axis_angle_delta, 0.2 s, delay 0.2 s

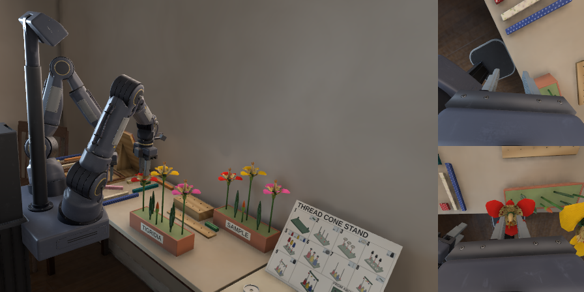R 388 -71 262, 0 3 -100, 6 -100 -3, 24. L 302 119 182, 0 0 -100, 86 -50 -1, 50. Base. Camera -552 -1445 925, 68 67 -30, 72 -69 8

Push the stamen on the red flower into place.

right position: 0.0 0.0 -1.1; rotation: 0.52 -0.86 -0.01 0.1
base: 0.0 0.0 0.0
